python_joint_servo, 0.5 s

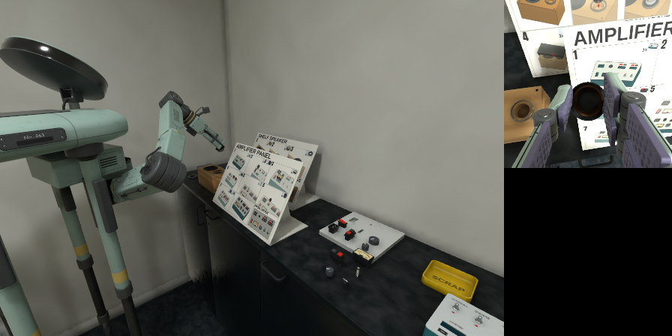R joints 99 107 -40 127 -87 99 64, 581 -212 286, 61 -37 -70, -52 -86 0, 30. Torso joints 600. Base. Camera -204 -876 509, 80 50 -32, 52 -85 -2
arm.servo_j([1.727, 1.865, -0.704, 2.216, -1.526, 1.723, 1.124])
arm.gripper.move(0.030)
torso.move(0.600)
base.move(0.000, 0.000, 0.000)

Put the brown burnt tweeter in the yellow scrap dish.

arm.servo_j([1.728, 1.864, -0.703, 2.216, -1.526, 1.723, 1.123])
arm.gripper.move(0.024)
base.move(-0.005, -0.042, -0.043)
